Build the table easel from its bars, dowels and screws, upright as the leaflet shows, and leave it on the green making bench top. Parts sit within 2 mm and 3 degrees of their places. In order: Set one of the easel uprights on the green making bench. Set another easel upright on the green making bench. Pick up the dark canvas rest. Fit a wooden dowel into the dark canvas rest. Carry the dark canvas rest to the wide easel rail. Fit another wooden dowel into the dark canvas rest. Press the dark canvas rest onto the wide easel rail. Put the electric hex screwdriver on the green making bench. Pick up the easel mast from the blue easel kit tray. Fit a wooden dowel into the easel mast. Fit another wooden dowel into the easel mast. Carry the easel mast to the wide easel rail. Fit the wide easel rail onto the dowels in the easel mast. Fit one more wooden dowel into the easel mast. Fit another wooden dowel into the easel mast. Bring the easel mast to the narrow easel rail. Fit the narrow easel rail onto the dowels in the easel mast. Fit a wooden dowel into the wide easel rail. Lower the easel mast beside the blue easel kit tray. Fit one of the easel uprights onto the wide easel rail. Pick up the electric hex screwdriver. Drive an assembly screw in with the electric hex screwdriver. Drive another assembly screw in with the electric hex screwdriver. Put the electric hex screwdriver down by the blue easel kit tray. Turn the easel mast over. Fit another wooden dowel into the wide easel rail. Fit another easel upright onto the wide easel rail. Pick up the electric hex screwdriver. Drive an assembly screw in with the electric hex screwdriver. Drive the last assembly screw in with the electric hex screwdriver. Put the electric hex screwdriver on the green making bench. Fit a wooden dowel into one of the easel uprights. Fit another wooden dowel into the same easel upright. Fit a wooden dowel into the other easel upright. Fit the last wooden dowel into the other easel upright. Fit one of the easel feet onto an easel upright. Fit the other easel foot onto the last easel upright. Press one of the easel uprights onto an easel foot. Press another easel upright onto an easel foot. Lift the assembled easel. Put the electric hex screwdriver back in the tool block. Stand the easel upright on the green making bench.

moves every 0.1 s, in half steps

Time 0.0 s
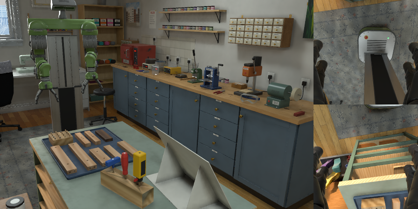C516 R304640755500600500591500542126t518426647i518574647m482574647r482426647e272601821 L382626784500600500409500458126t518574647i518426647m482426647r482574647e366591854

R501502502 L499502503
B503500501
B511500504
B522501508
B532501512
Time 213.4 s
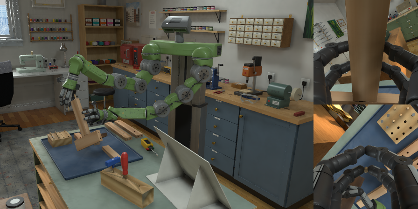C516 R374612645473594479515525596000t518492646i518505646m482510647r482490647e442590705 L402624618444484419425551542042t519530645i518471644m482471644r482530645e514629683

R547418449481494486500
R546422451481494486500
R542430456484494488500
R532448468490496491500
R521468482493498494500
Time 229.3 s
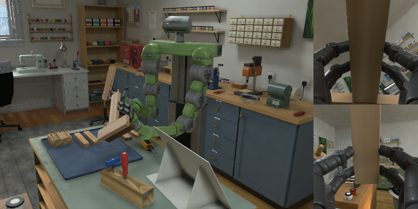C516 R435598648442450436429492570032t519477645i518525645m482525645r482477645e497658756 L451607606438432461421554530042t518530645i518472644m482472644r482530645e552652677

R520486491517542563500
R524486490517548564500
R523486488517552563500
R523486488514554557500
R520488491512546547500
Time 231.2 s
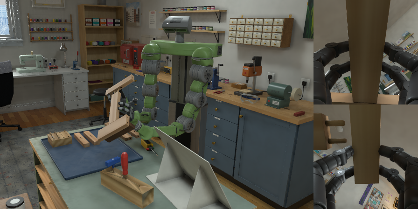C516 R441594645454424455498450587032t519477645i518525645m482525645r482477645e493658745 L451607606438432461421554530042t518530645i518472644m482472644r482530645e552652677

R489506500501500497500
R487508499503498497500
R488508499
R494506496502500499500
R498504496
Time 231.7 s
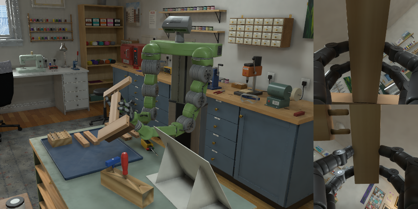C516 R438597644453425453497449586032t519477645i518525645m482525645r482477645e493658745 L451607606438432461421554530042t518530645i518472644m482472644r482530645e552652677

R501502497t499545472i500440449r500558453
R502502495
R503504492
R502504490
R503506488
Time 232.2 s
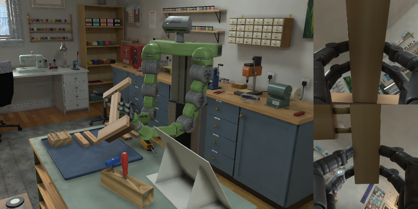C516 R438598642453425454497449586032t518477645i518526645m482525645r482477645e492658743 L451608606438432461421554530042t518530645i518472644m482472644r482530645e552652677

R504508485
R504510483
R504510485
Rt500543474i500438448m500439449r500557454
R505506491
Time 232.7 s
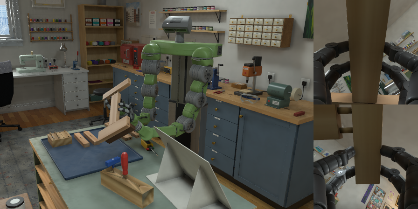C516 R438599640453425454496450586032t518479644i518527645m482527645r482478644e492657741 L452608605438432460421554530042t518530645i518472644m482471644r482530645e552652677

hold
Ri500437447m500438448r500555455
hold
R505502496
R505496507
R505490517t500532483i500445465m500445465r500546470
R505490515t500512496i500478494m500478494r500519494
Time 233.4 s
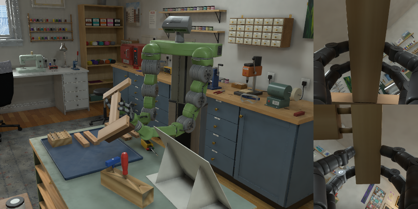C516 R438599641453425453497449586033t518478645i518527645m482527645r482478645e492658743 L451608606438432461421554530042t518530645i518472644m482472644r482530645e552652677

Rt500501500i500501501m500501501r500501501
Rt500501499i500502500m500502500r500501499
Rt500500499i500503500m500502500r500500499
Rt500500499i500502500m500501500r500500499
Rt500495500i500505500m500505500r500494500
Rt500492501i500505501m500505500r500491501
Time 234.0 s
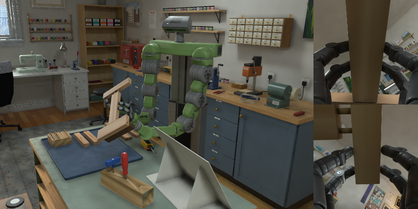C516 R438598641453425453497448586041t518475645i518532646m482531646r482474645e492658743 L451608606438432461421554530042t518530645i518472644m482472644r482530645e552652677

Rt500491502i500503501r500490501
Rt500495502i500500501m500500501r500495501
hold
hold
R504504505
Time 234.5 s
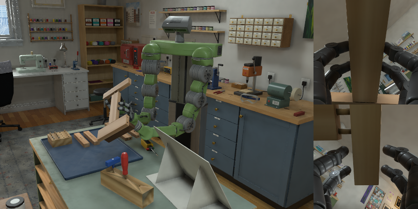C516 R438598642453425453497449586051t518467647i518534647m482534647r482466646e492658743 L451608606438432461421554529042t518530645i518472644m482472644r482530645e552652677

R509510511t500503500i500497500m500497500r500503500
R515520520t500506500i500495500m500494500r500505500
R520526531i500495500 L501494502497498499500
R515526550t500506500i500495500m500494500r500505500 L497498503492496492500
R506518569t500506500i500494500m500494500r500505500 L491502504485490485500
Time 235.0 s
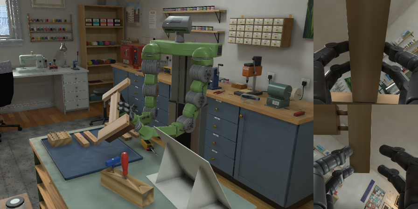C516 R441605650453426453497448585038t518474647i518528647m482527647r482472646e495658751 L451608606436433462423558526042t518530645i518472644m482472644r482530645e552652677

R497510589499500503500t500506500i500494500m500494500r500505500 L482510504470482472500
R490502601t500506500i500494500m500494500r500505500 L472516506457476458500
R487498600498500501500t500506500i500494500m500494500r500505500 L466522506450474450500
R487498591t500506500i500494500m500494500r500505500 L463524505444472448500
R492498567t500506500i500494500m500494500r500505500 L462524503439474446500
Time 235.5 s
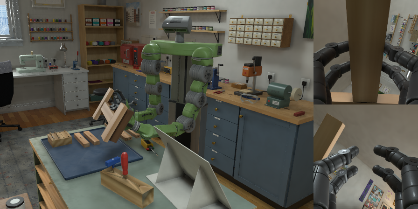C516 R438605674453425453497448585020t518484647i518519647m482518647r482479646e505656770 L441615608420448470452586480042t518530645i518472644m482472644r482530645e552652675

R496498541t500506500i500494500m500494500r500505500 L462522503435478447500
R498498521t500506500i500494500m500494500r500505500 L462524503433482451500
Rt500506499i500494499m500494499r500505500 L462526503431486452500
Rt500506499i500494499m500494499r500505500 L461526506429490453500
Rt500505500i500495500m500494500r500505500 L461524506428494455500
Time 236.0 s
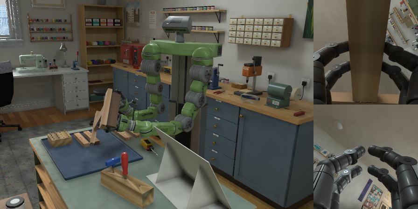C516 R438605677453425453497448586002t518493646i518511646m482509646r482486647e508654772 L430623609405473483495566425042t518530645i518472644m482472644r482530645e548649671

Rt500504500i500496500m500495500r500505500 L460522504427498458500
Ri500496500m500495500r500505500 L462524503425502459500
Ri500495500m500497500r500505500 L465524504429506461500
R502498499501500497500r500505500 L469528503435508467500
R499492494503498492500i500497499m500498499r500502499 L476534504453506477500
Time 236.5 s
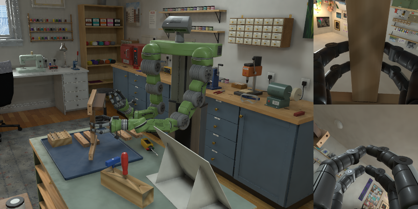C516 R438605677452426453496448585000t518494647i518508648m482506647r482492647e508654772 L420632610400499495505509401042t518530645i518472644m482471644r482530645e541643664

R496482486505498487500t500505498i500493497m500493497r500506497 L486538504469504485500
R495472478506496478500 L495536504486502493500
R493468470509494472500 L501526502
R494466466511494469500i500494497r500505498 L503522501
R494466466511494469500 L503516501
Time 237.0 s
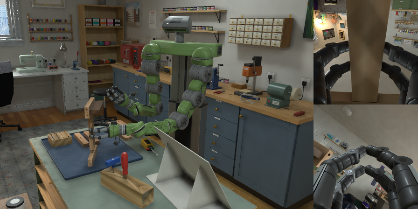C516 R434598669439442446481445581000t518495647i518507647m482505647r482492646e505655771 L418641610400503496504500400042t518530645i518472644m482471644r482530645e540642663

R494468467509494470500 L503508501
R494470467509494470500 L503506501
R493470468509496470500 L503506501
R488462457511496460500t500504498i500495498m500495498 L503504503
R483456442514496448500r500504498 L503504503
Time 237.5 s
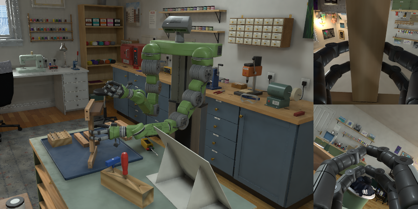C516 R430590659427467441461449577000t518495647i518507647m482505647r482492646e498655759 L419643610400503496504500400042t518530645i518472644m482472644r482530645e540642663

R484456428516496441500
R483460427517500438500t500503498e463414372 Le499502498
R480466430516502436500e465392376 Le499504498
R478468429515506434500
R480474430513508435500
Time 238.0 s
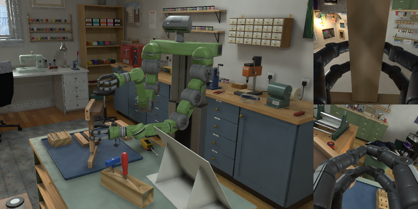C516 R425583639421517441439468572000t518495646i518507647m482504647r482492646e488636724 L419643610400503496504500400042t518530645i518472644m482472644r482530645e540643663

R478482431514512437500
R477488432515514439500
R475492432514518442500
R475498432514520442500t500503498i500496497r500504498
R474502431516522443500
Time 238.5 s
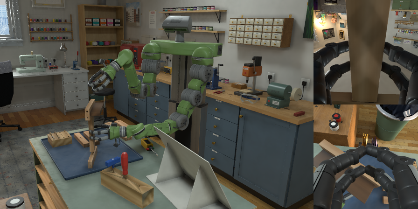C516 R418583621435564458440491580000t518495646i518507646m482504647r482492646e477604697 L419643610400503496504500400042t518530645i518472644m482471644r482530645e540643663

R476506434516522447500i500496498m500496498
R476508441514522452500
R482506458511518465500t500502499
R487502475507512477500m500496498
R495502489503506488500
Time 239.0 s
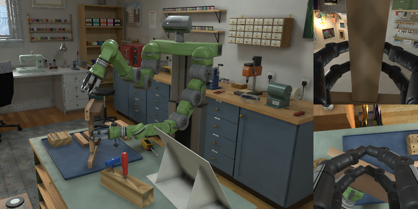C516 R414585608455586476452499588000t518495646i518507646m482504646r482492646e467576683 L419643610400503496504500400042t518530645i518472644m482471644r482530645e540643663

hold
hold
R502504504r500504498 L501506502
R502514504 L501510502
R501528502m500497498 L503516501
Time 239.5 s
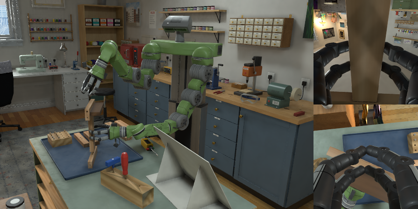C516 R414587609455586476452499588000t518495646i518507646m482504646r482491646e467576682 L419643610400502497503500400042t518530645i518472644m482471644r482530645e540643663

R499538503 L503524501
R499542503 L501532502501500497500
R498542501r500503499 L501538502
R497538499 L503544501
R497532499 L503550501
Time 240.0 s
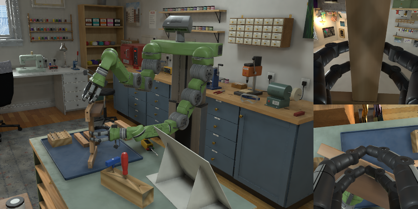C516 R415597609455586476452500588000t518495646i518507646m482505646r482492646e467585683 L419645610400501497503500400042t518530645i518471644m482471644r482530645e539643663

R497528499 L501554502
R497528499 L501556502
R497534499 L501556502
R495540498i500497499 L501554502
R494544496
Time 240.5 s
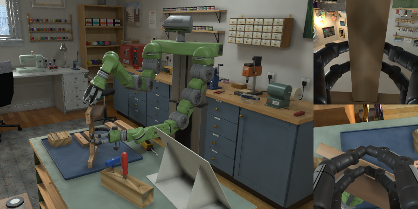C516 R415601609455586475452500588000t518495646i518508646m482504645r482491645e467589684 L419647610400500497503500400042t518530645i518472644m482471644r482530645e539642662

R492548497
R492550497
R492550497
R491550495
Rm500497500r500504500
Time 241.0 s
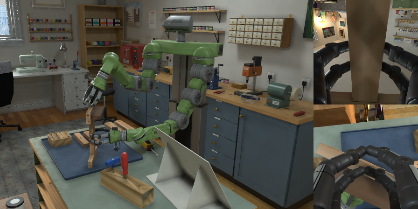C516 R415602609455585474452501588000t518495646i518508646m482504644r482491644e467590684 L419648610400501497503500400042t518530645i518472644m482472644r482530645e539642662

hold
hold
R491552495 L498544501
R492556497 L498550501
hold
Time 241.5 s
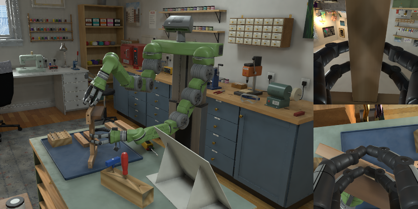C516 R415602609455585474452501588000t518495646i518508646m482503644r482490644e467591684 L419648610400500497503500400042t518530645i518472644m482472644r482530645e539642662

hold
R489556494
hold
hold
R489540494 L496540500
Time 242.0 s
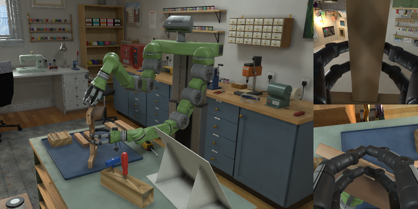C516 R416602609455585474452501588000t518495646i518508646m482503644r482490644e467591684 L419648610400500497503500400042t518530645i518472644m482472644r482530645e539642662

R489520494 L496528502
R489500494i500496498 L496516502
R492482497 L498504501
R498476501 L501500502
hold
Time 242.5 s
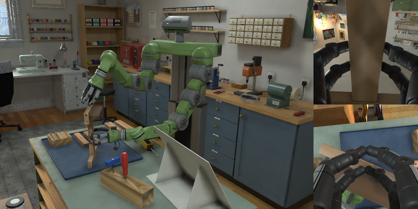C516 R413599608456587476452500588000t518495646i518507646m482504646r482491646e467586684 L418648610400503497503500400042t518530645i518471644m482471644r482530645e539643663

hold
hold
hold
R501500502
Ri500497499
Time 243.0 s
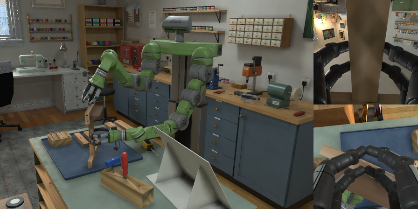C516 R414598609456586476452499588000t518495646i518507646m482504646r482491646e467586684 L418648610400503497503500400042t518530645i518472644m482471644r482530645e540643663

hold
R502498504t500501499m500497499
R501490502t500497500i500501500m500502500r500499500
R498482505500502500500t500490501i500508501m500509501r500494501
R490476513t500488501i500511501m500513501r500491501
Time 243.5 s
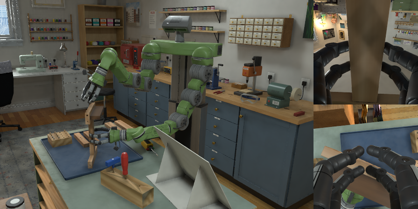C516 R413596609455586477453499588007t518488646i518511647m482509646r482488646e467584683 L419648610400503497503500400042t518530645i518472644m482471644r482530645e540643663

R477482523499504498500
R457498541499506498500t500496500i500504500m500506500r500496500
R441516554500508500500t501500500
R430532564500510500500t500501500
R426542565500512500500t500501500m500499500 L501500502
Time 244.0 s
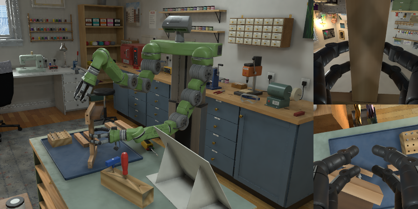C516 R399599621455587479459500591019t518483647i518517647m482517646r482483646e461587689 L419648610400503497503500400042t518530645i518472644m482471644r482530645e540643663

R427548567502512499500i500499500r500501500 L501492502
R430552564502510499500 L503480501497500499500
R433558562500510500500t500501500 L503460501493500499500
R437562560501510502500 L503440501482500499500
R441564559501510502500 L503432501462498497500
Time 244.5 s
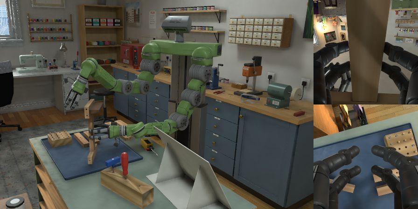C516 R380615637453587484468500595017t518484647i518517647m482516647r482484646e452599698 L419640610400504496503491401042t518530645i518471644m482472644r482530645e540643663

R443568555500510500500 L504432500442496497500
R445572555498510501500 L505434498428496495500
R446576552499508503500 L505440496420496491500
R447580549501508502500 L505448496417496490500
R447580549501508502500 L505458496417498490500
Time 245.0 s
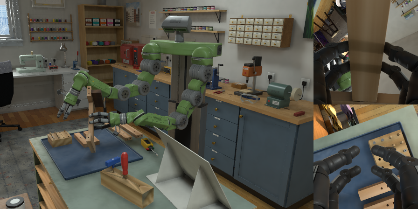C516 R364635651452587488476500597017t518484647i518516647m482516647r482484646e447610706 L419626609401507488503428431042t518530645i518471644m482471644r482530645e539642664

R449580548501508502500 L505470496418498488500
R453578547498508501500 L505478496420498487500
R456574543498506501500 L505488498420498487500
R462566538499506503500 L505498498421498484500
R474544526 L505510496420498483500
